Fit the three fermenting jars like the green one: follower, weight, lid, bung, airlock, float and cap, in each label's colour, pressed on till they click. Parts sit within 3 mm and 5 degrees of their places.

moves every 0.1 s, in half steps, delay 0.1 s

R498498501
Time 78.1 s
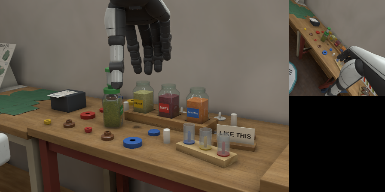C515 R492539415499600500526500596136t521485675i530648677m506649678r482650673l460647646e394449417

B505501500
R498500501 B518505500
B531509500
B538511500
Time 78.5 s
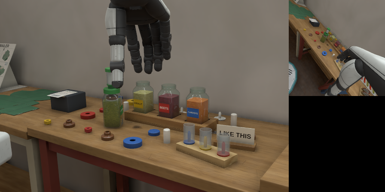C515 R492539420499600501526499596136t521484675i530648677m506649678r482650673l460647646e394449420

B534510500
B521506500
hold
hold
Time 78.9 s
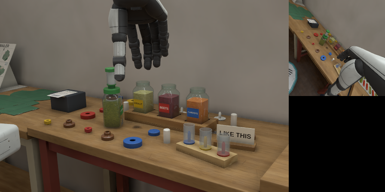C515 R491539434499600500526500597136t521484675i530649677m506649678r482650673l460647646e394449434

hold
hold
hold
hold
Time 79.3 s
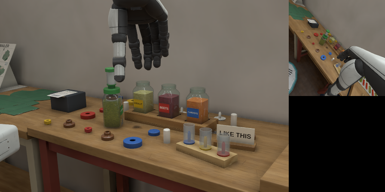C515 R491539433499600501526500596136t521484675i530649677m506649678r482650673l460647646e394449434

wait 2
Rr500498500
Ri502500500m501500500r500472500l501489505
Ri503500500m502500500r501427480l505450508
Ri503500500m503500500r503412438l510414480
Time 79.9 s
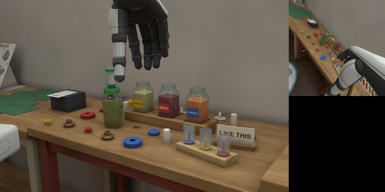C515 R491539433499600501526500596136t521485675i531648677m506649678r482633673l461640649e394449434

Rr503441426l509422440
Rr502480444l506459436
Rl501494459
Rr501500493l500502490
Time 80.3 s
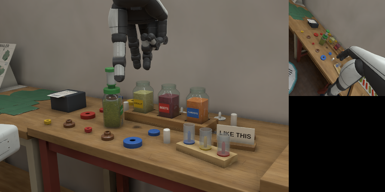C515 R491539433499600501526500596136t521484675i533648677m509649678r485557598l470553593e394449434

R498496505t500502501i500494501m500497500l500502494
R499486529500498500500t500508501i500489501m500492500
R499476556502496499500t500512502i501486501m500488500
R499478584502496499500t500514501i501489500m500488500
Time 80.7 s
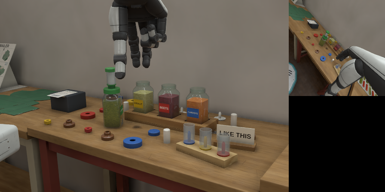C515 R492537437499600501525499597132t521488676i533639678m509644678r486557594l469555585e393449435

R500488601502496499500i500489500m500488500l501500500
R499496610i500489500m500488500
R500500612502498499500i500489500m500488500
R499502610504496499500t500501498i500489500m500488500
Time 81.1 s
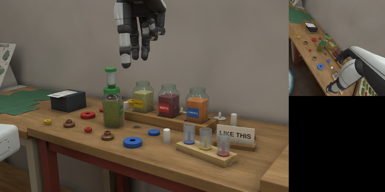C515 R492535459499600501523500597104t522502678i534625678m509628678r486557594l470555585e390448438

R499504610t500507499i500489500m500488500
R500508608503498497500t500511500i500489500m500488500
R501510610505496496500t500511500i500488500m500488500
R500512608t500512500i500488500m500488500
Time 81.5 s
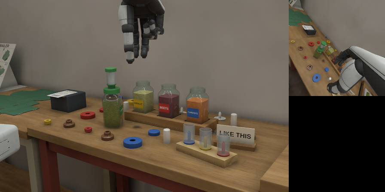C515 R492537483499600501520499598082t522509677i534611678m509613678r486557594l470555585e390448441

R500512608506498498500t500511500i500487500m500488500
R499514610t500511500i500487500m500488500
R499516610504496499500t500511500i500487500m500488500
R501518610t500511500i500494500m500488500
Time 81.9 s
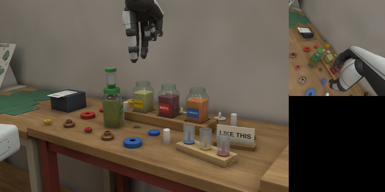C515 R493540507499600502518498598053t522522677i534595678m509598678r486557594l470555585e394449445

R502522607506498498500t500511500i500495500m500495500
R499524606506498498500t500512500m500496500
R499524606506498498500t500512500
R501528603505498496500t500504499i500498499m500497499
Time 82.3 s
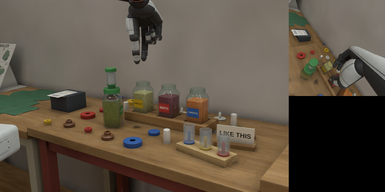C515 R493545530499600503516497599031t522536677i534588678m508589678r486557594l470555585e402452452

R501532605505496496500t501516495i499492497m500491496r500501497l500500498
R500536601t500504500i500501500m501500500r499500500l500500501
R502540601504498499500t500509498i499497499m500497499r500500499l500500499
R500544597504498499500t501515496i499494498m500494498r500500497l500501497
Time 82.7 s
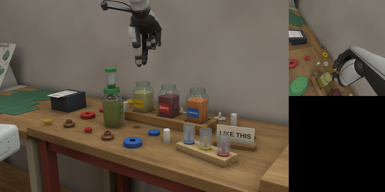C515 R493553553500600504514497599016t522548675i533585677m509585676r486557593l470555584e410457463

R501550594506498498500t499498501i500503500m500503501r500500501l501500500
R500558591506498498500t499493503i501505502
R501566584506496498500l500500502
R501578573l500500501
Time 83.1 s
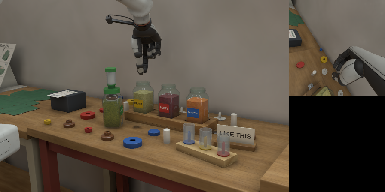C515 R494565574500600504511496599019t521547676i533587678m509587677r486557593l470555584e418466475

R500586560
R501594540504498499500
R501594519
R500580506
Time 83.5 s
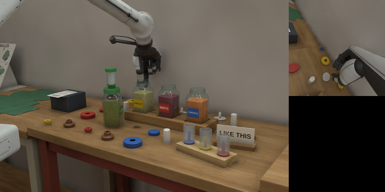C515 R494585586500600505509495599022t521545677i534588678m509588678r486557594l470556585e425477485

R500556500
R501526497
hold
R499498498
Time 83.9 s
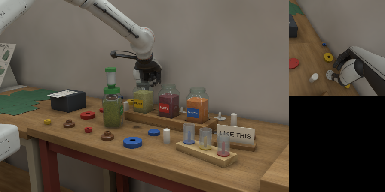C515 R494595586500600506509494599022t521545677i534588678m509588678r486557594l470555585e428483488

hold
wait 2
R497496499
R497496497
hold
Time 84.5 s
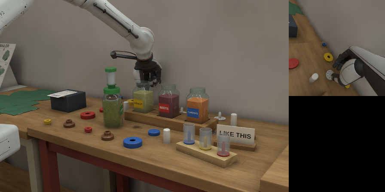C515 R494595586500600506510494599022t521545677i534588678m509588678r486557594l470555585e428482488

hold
hold
R498512494502500499500
R498528490
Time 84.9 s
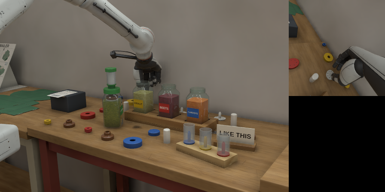C515 R494595586500600507509493599022t521545677i534588678m509588678r486557594l470555585e428482488

R498532490
R499522496
hold
R499502498
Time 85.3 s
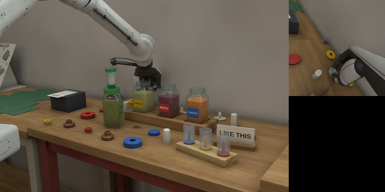C515 R494601585500600507509493599022t521545677i534588678m509588678r486557594l470555585e429484488

hold
Rt500506500i500494500m500495500
hold
Rt500506500i500493500m500495500
Rt500505500i500493500m500495500
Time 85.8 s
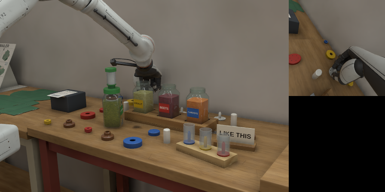C515 R494602585501600507510493599012t521550677i534583679m509584678r486557594l470555585e430484489

Rt500505500i500493500m500495500
Rt500505500i500493499m500495500
Rt500503500m500495500
Rt500500499i499498499m500495500
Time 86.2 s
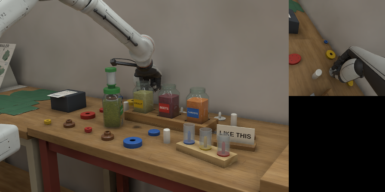C515 R494602585501600507510493599002t521554677i534576679m509578678r486557594l470555585e430484489

Rt501503499i499498499m500500499
R497498499t501505498i499497499m500501499r500500497l500500498
R497492499t501505499r500500496l501500496
R497484499r500500496
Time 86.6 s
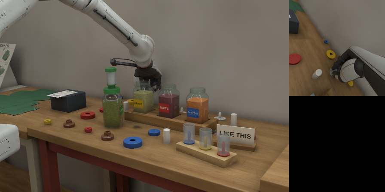C515 R494602585501600507510493599000t521555676i534575678m509577677r486557592l469556584e430484489

R497468499499498498500r500501497l501501497
R499450496r500501498
R499428492500498500500
R498408486501496502500
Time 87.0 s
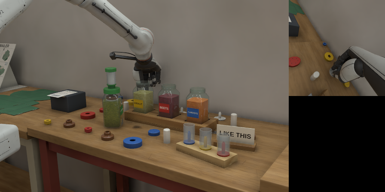C515 R494593584501600507508493599000t521556676i534575678m509577677r486558589l470557580e428481487

R498400475500494500500
R500398463500494500500
R499404449498492501500
R500414435498490501500
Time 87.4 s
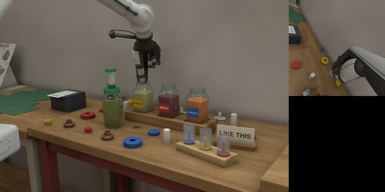C515 R494572578501600508504492600000t521556676i534575678m509577677r486558588l470557580e423472480

R502430419499488503500
R503446406499486503500
R504472403498484501500
R504496408498484501500
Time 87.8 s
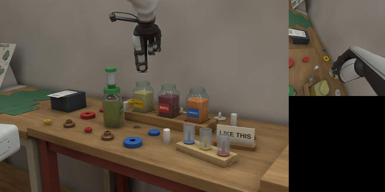C515 R495559561501600508495492600000t521556676i534575678m509577677r486558588l470557580e419464470

R501516433497488503500
R500526468497492503500
R500526489
hold
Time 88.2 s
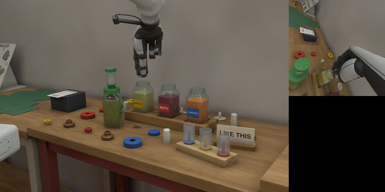C515 R495562549500600508487492599000t520556676i534575678m509577677r486558588l470557580e419463465

R499500498
hold
hold
hold
R500502500499500507500
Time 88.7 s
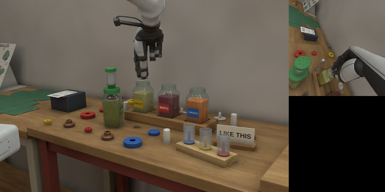C515 R496563549500600507487493599000t520556676i534575678m509577677r486558588l470557580e420464466

R500504500497500514500
R502506499496500512500
R500502500
R497504499
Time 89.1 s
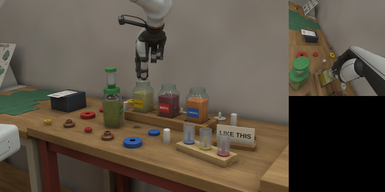C515 R496564549492600505488494599000t520556676i534575678m509577677r486558588l470557580e424467467

R497506499
R499508498
R497506499
hold
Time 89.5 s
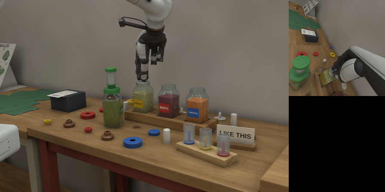C515 R496566549492600505488494599000t520556676i534575678m509577677r486558588l470557580e425467468

hold
hold
Rt501502499i499498499
Rt501499500i500502500m500503501r500500502l500499502
Rt501495500i500507500m500505501r500500503l500499503
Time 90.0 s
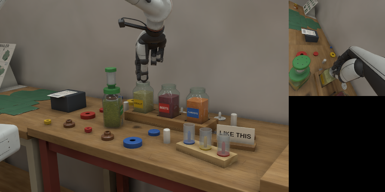C515 R496566549492600505488494599000t520555676i534575678m509577677r486558588l470557580e425467468

Rt501494501i500508500m500506501l500498504
Rt500495500r500500503l500500503
Rm500502500r500500503
hold
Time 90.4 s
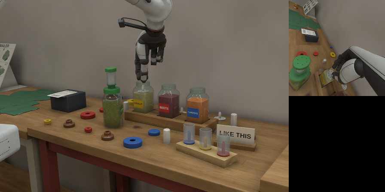C515 R496566549492600505488494599012t521550677i534583678m509583678r486557592l469555584e425467468

hold
R501488497502506499500t500495501i500504500m500505500
R504470500501516497500
R510464503499524498500t500496500
R517474506499530498500
